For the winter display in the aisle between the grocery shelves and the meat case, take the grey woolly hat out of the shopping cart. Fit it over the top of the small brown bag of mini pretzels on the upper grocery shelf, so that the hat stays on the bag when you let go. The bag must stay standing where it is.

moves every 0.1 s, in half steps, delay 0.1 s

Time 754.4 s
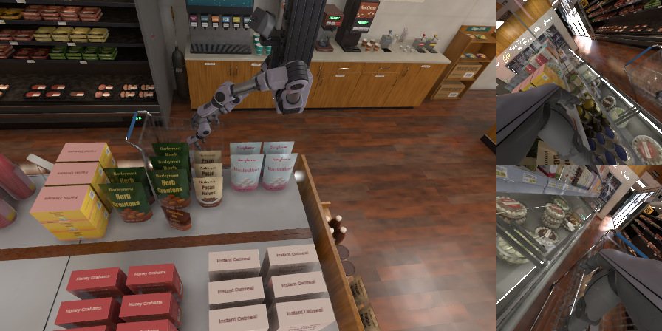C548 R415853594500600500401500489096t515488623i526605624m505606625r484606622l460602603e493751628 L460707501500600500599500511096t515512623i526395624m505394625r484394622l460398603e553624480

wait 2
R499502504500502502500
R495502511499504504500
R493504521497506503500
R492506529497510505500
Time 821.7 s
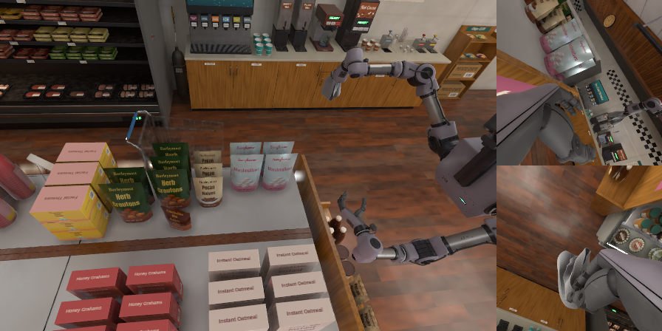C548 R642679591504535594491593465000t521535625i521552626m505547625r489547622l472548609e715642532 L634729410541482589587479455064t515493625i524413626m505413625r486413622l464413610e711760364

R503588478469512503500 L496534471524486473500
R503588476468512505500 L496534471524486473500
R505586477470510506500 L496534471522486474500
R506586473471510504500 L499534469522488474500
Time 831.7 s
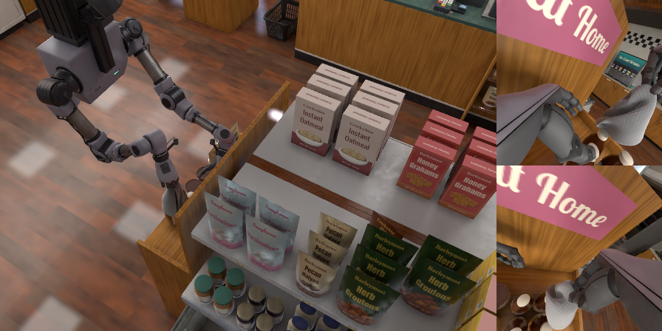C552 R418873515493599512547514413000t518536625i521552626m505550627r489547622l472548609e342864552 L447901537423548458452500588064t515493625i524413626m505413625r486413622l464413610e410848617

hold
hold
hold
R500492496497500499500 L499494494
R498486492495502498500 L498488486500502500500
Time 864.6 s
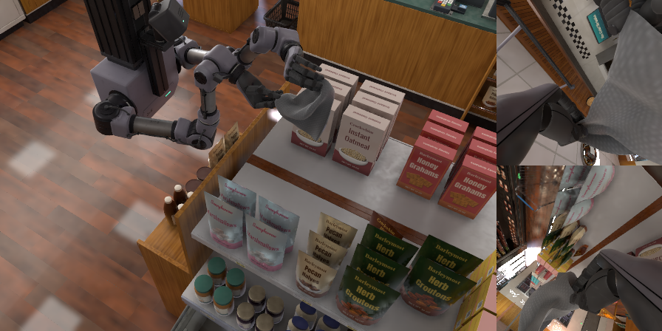C552 R523724483585475454519596482000t515535625i521551626m505550626r489547622l472548609e457789508 L548695466575503434562531572001t515462625i521446627m505445627r489453621l472451610e479750559

B559500499
B555500499
B550500499
B546500499
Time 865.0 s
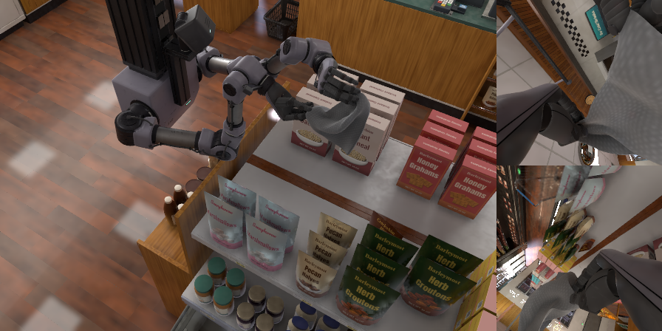C552 R544724470585475453519596482000t515535625i521551626m505550626r489547622l472548609e479789496 L569695454575503434562531572001t515462625i521446627m505445627r489453621l472451610e501750546

B543500499
B537500500
B531500500
B527500500
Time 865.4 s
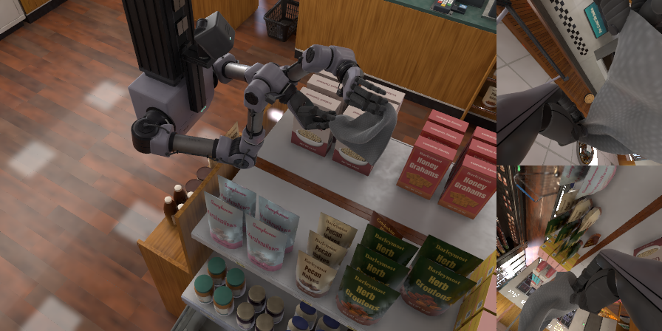C552 R559724462585475453519596482000t515535625i521551626m505550626r489547622l472548609e494789487 L584695445575503433563531572001t515462625i521446627m505445627r489453621l472451610e517750537

B522500499
B516500499
B510500500
hold
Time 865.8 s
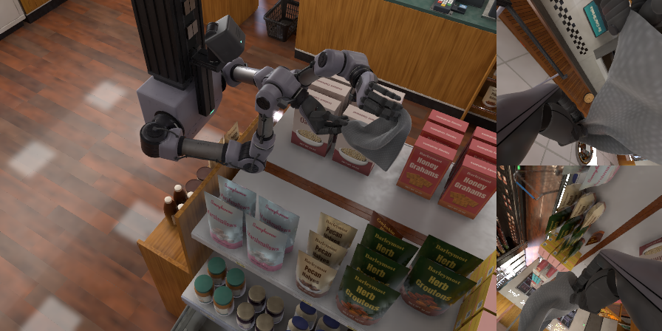C552 R566724457585475453519596482000t515535625i521551626m505550626r489547622l472548609e503789482 L591695441574503433563531572001t515462625i521446627m505445627r489453621l472451610e525750532

hold
B501500500
B503500500
B504500500
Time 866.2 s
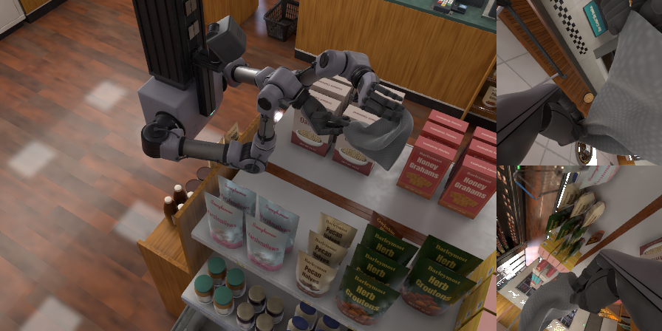C552 R567724457585475453519597482000t515535625i521551626m505550626r489547622l472548609e504789481 L592695440575503433563531572001t515462625i521446627m505445627r489453621l472451610e527750532

B505500500
B505500500
B506500500
B507500499
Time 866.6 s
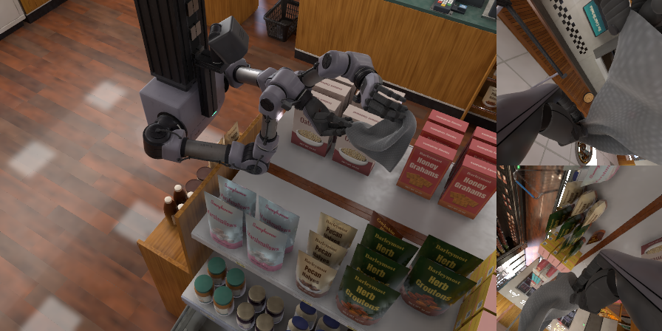C552 R569724456585475453519597482000t515535625i521551626m505550626r489547622l472548609e505789480 L594695439575503433563531572001t515462625i521446627m505445627r489453621l472451610e528750531

B509500499
B509499500
B509499500
B510500500
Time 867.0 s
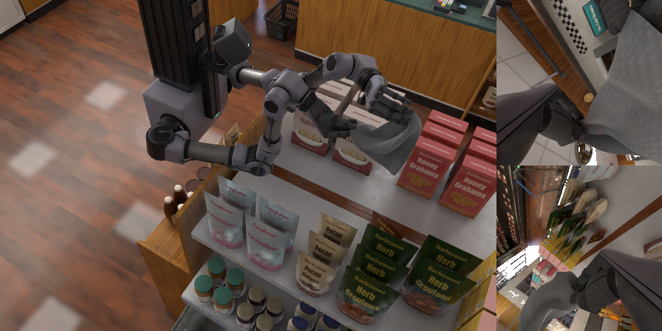C552 R572724454585475453519596482000t515535625i521551626m505550626r489547622l472548609e508789479 L597695437574503433563531572001t515462625i521446627m505445627r489453621l472451610e531750529

B510501500
B510500500
B511500500
B511500500
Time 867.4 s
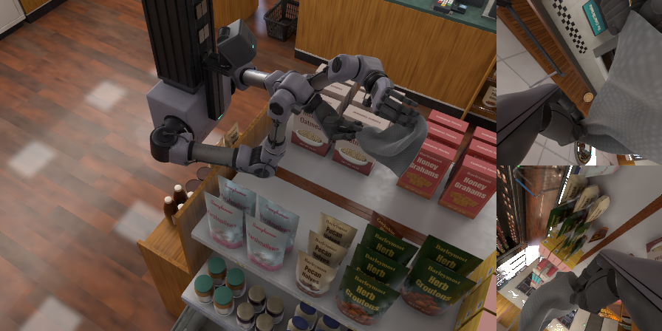C552 R576724452585475453519597482000t515535625i521551626m505550626r489547622l472548609e512789477 L600695435574503433563531572001t515462625i521446627m505445627r489453621l472451610e534750527

B511500500
B511500500
B511500500
B510500500
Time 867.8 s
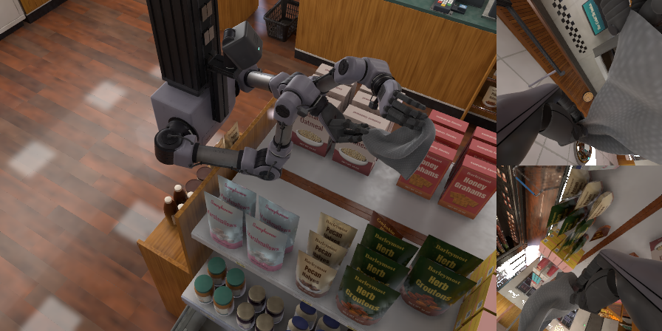C552 R580724450585475453519596482000t515535625i521551626m505550626r489547622l472548609e516789474 L604695433574503433563531572001t515462625i521446627m505445627r489453621l472451610e539750525

B510500499
B510500499
B509500500
B508500500
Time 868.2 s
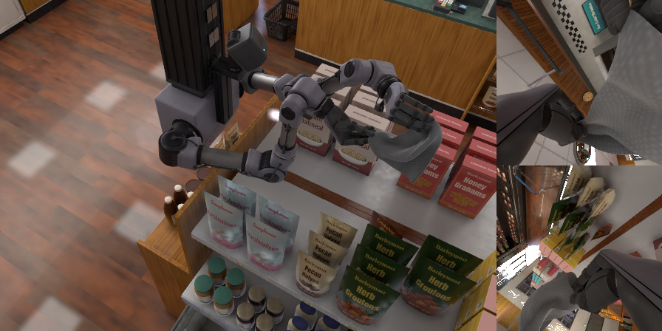C552 R584724447585475453519596482000t515535625i521551626m505550626r489547622l472548609e521789471 L608695430574503433563531571001t515462625i521446627m505445627r489453621l472451610e543750522

B507500500
B506500500
B506500500
B505500500
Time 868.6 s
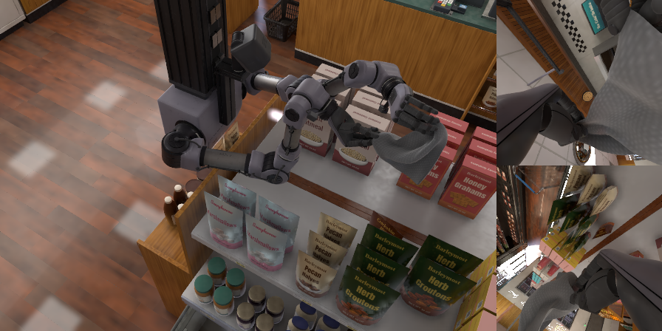C552 R586724446585475453519597482000t515535625i521551626m505550626r489547622l472548609e522789470 L611695429574503433563531571001t515462625i521446627m505445627r489453621l472451610e545750521

B504500500
B503500500
hold
hold
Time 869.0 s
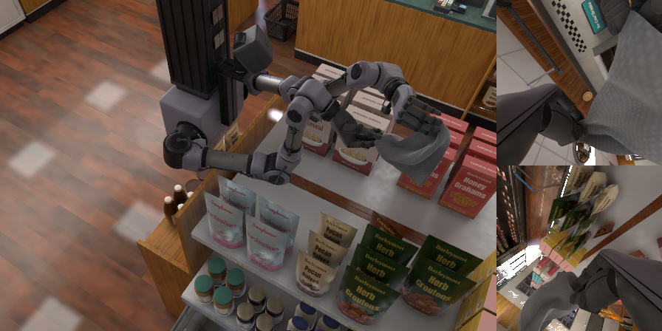C552 R587724445585475453519596482000t515535625i521551626m505550626r489547622l472548609e524789469 L612695428574503433563531571001t515462625i521446627m505445627r489453621l472451610e547750520

hold
B501500500
B503500500
B504500500
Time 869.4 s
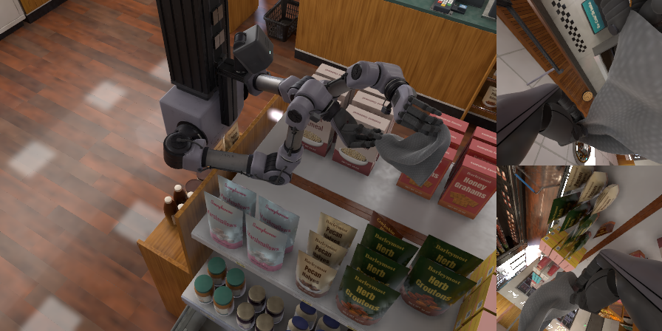C552 R588724445585475453519597482000t515535625i521551626m505550626r489547622l472548609e524789469 L612695428574503433563531571001t515462625i521446627m505445627r489453621l472451610e547750520

B504500500
B505500500
B505500500
B505500500
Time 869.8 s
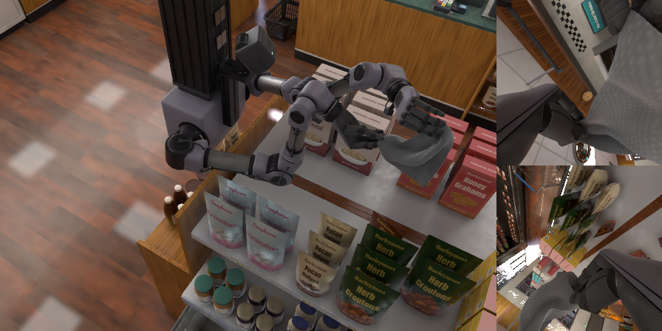C552 R589724444585475453519597482000t515535625i521551626m505550626r489547622l472548609e526789468 L614695427574503433563531571001t515462625i521446627m505445627r489453621l472451610e548750519

B505500500
B504500500
B504500500
hold
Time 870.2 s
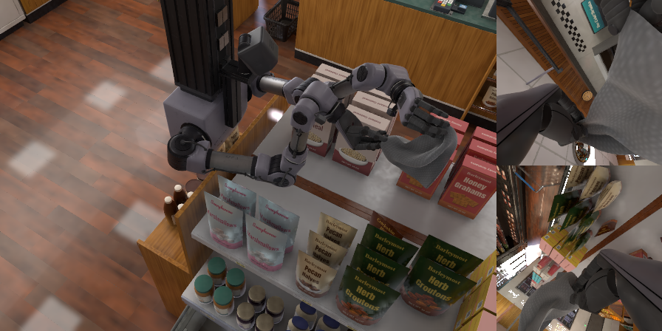C552 R591724443585475453519596482000t515535625i521551626m505550626r489547622l472548609e528789467 L616695426574503433563531571001t515462625i521446627m505445627r489453621l472451610e550750518

B502500500
hold
hold
hold
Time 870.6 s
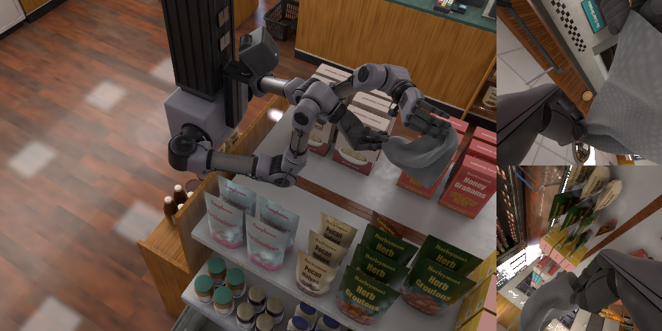C552 R592724443585475453519596482000t515535625i521551626m505550626r489547622l472548609e528789467 L616695426574503433563531571001t515462625i521446627m505445627r489453621l472451610e551750518

hold
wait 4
B500500502
B497499512
B494497525
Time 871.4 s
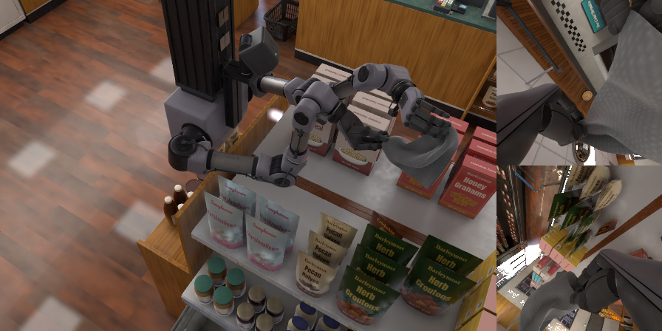C552 R592724443585475453519596482000t515535625i521551626m505550626r489547622l472548609e528789467 L617695427575503434562531572001t515462625i521446627m505445627r489453621l472451610e551750518

B492497532
B493498527
hold
hold
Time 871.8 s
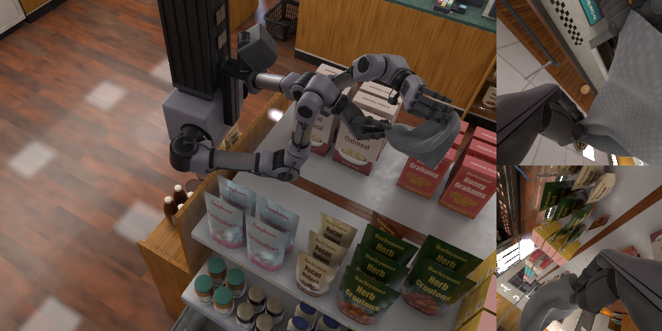C552 R596724455588475460520597483000t515535625i521551626m505550626r489547622l472548609e531789473 L622695440580503440557531576001t515462625i521446627m505445627r489453621l472451610e549750525

hold
hold
hold
hold
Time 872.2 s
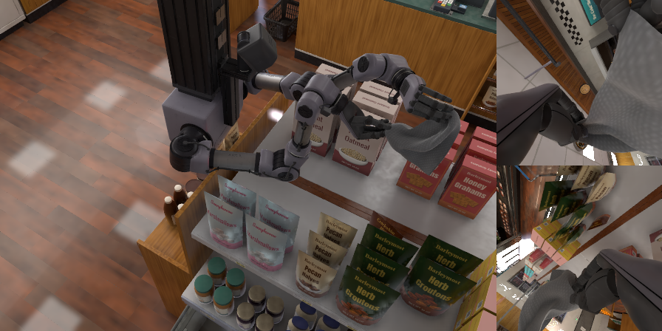C552 R596724454588475460520597483000t515535625i521551626m505550626r489547622l472548609e531789473 L622695439580503439557531576001t515462625i521446627m505445627r489453621l472451610e549750525

hold
R505508496499500498500 L502508495
R512516492497500495500 L504518489501502497500
R516526488496500491500 L507528481500502496500
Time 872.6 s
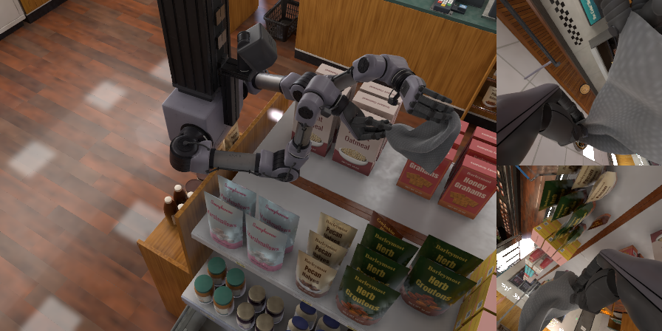C552 R596725454588474460521596483000t515535625i521551626m505550626r489547622l472548609e531790473 L622696439579503439557531576001t515462625i521446627m505445627r489453621l472451610e549750525

R519532484496500486500 L510534478499504494500
R520544482494500483500 L513548472501504493500
R521552479492500479500 L516556468501504493500
R516556477492502479500 L513560465499504494500
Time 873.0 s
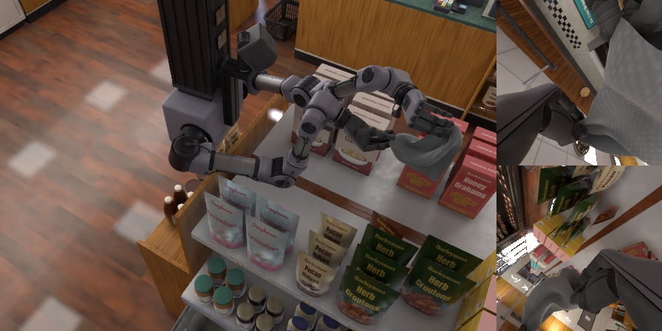C552 R601733450585463461531593479000t515535625i521551626m505550626r489547622l472548609e529801474 L624705433578500437560528575001t515462625i521446627m505445627r489453621l472451610e550753524

R510556478492504479500 L512562468499502494500
R501548484493502481500 L510554473499502494500
R499540487492502484500 L510544478499500494500
R498528490495502489500 L506532484500500496500
